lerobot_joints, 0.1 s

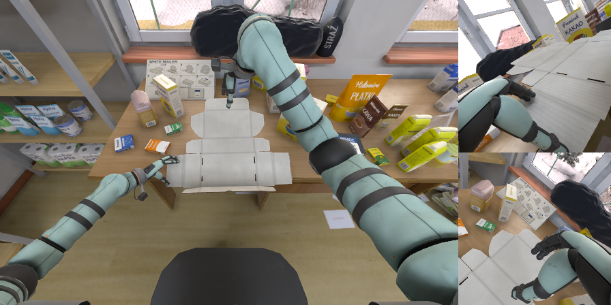R joints 68 13 -22 88 77 -126 88, 551 8 1086, -11 20 -97, 98 16 -8, 56, tips 13 5 105, 18 74 105, 4 74 105. L joints 10 44 -24 88 111 -28 -43, 473 239 784, 25 -47 -84, -80 38 -45, 81, tips 18 12 103, 18 -86 105, 3 -90 106. Torso joints 276. Base. Head 0 48. Camera 113 0 1396, 60 0 -80, 0 -100 0
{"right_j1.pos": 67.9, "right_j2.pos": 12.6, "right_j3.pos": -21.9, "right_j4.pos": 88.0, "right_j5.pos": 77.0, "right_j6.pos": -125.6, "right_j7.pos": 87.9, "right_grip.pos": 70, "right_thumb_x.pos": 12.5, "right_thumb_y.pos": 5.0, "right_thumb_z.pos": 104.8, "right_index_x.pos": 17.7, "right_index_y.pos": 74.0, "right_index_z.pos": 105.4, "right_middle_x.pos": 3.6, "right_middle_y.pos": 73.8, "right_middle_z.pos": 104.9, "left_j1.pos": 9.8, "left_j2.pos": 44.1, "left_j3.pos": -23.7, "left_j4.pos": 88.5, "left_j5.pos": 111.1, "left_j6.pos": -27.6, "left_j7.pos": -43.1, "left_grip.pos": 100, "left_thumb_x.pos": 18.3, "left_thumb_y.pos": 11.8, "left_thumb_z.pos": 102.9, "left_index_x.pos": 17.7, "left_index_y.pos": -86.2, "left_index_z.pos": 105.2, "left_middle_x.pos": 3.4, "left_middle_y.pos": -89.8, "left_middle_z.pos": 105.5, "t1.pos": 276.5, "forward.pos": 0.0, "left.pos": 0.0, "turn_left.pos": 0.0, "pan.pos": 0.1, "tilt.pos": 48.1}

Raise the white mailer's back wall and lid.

{"right_j1.pos": 72.7, "right_j2.pos": 12.6, "right_j3.pos": -23.2, "right_j4.pos": 79.5, "right_j5.pos": 75.7, "right_j6.pos": -118.2, "right_j7.pos": 83.5, "right_grip.pos": 70, "right_thumb_x.pos": 12.4, "right_thumb_y.pos": 5.3, "right_thumb_z.pos": 104.9, "right_index_x.pos": 17.8, "right_index_y.pos": 73.9, "right_index_z.pos": 105.4, "right_middle_x.pos": 3.6, "right_middle_y.pos": 73.2, "right_middle_z.pos": 105.2, "left_j1.pos": 4.4, "left_j2.pos": 33.0, "left_j3.pos": -12.6, "left_j4.pos": 85.9, "left_j5.pos": 118.8, "left_j6.pos": -33.5, "left_j7.pos": -65.3, "left_grip.pos": 90, "left_thumb_x.pos": 5.3, "left_thumb_y.pos": 3.8, "left_thumb_z.pos": 104.0, "left_index_x.pos": 17.6, "left_index_y.pos": -88.0, "left_index_z.pos": 105.3, "left_middle_x.pos": 1.6, "left_middle_y.pos": -89.6, "left_middle_z.pos": 105.9, "t1.pos": 276.5, "forward.pos": 0.2, "left.pos": 0.0, "turn_left.pos": 0.0, "pan.pos": 0.2, "tilt.pos": 48.1}
